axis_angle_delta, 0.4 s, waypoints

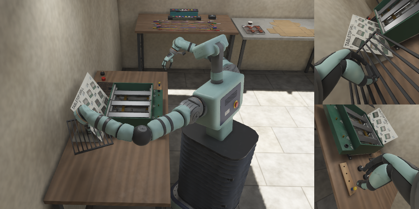R 597 -261 212, 0 0 -100, 34 94 0, 27, tips 12 20 104, 17 59 105, 3 59 105. L 452 593 240, -1 0 -100, -90 43 0, 18, tips 14 -18 105, 14 -61 105, 5 -38 53. Base. Camera -500 1150 1176, 52 -61 -59, -76 -65 1

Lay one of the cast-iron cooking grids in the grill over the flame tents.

right position: 0.0 0.0 0.0; rotation: 0.96 -0.27 -0.06 0.1; gripper: 2.6; thumb: 0.0 0.1 0.0; index: 0.0 0.0 0.0; middle: 0.0 -0.1 0.0
left position: 3.9 -4.5 8.0; rotation: 0.01 0.00 1.00 8.3; gripper: 0.3; thumb: 0.1 -2.6 -0.9; index: 0.3 2.7 -1.0; middle: 0.0 0.0 0.0
base: 0.0 0.0 0.0
